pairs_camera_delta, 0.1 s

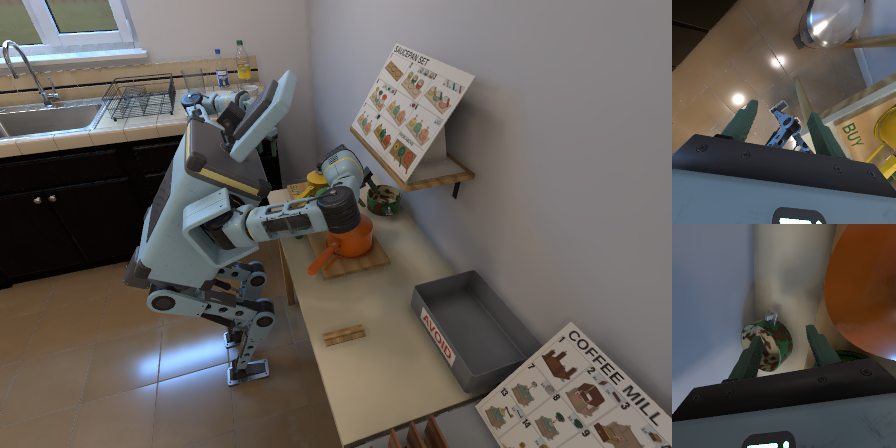R 120 -99 1261, 52 57 63, -67 74 -11, 60. L -320 -337 1602, 0 79 62, 87 31 -39, 70. Base. Camera 1602, -1 -79 -62

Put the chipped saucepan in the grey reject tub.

R: position x=-9 y=-14 z=+54 rotation rx=+8.4 ry=-6.3 rz=-0.2 | L: position x=+0 y=+0 z=+0
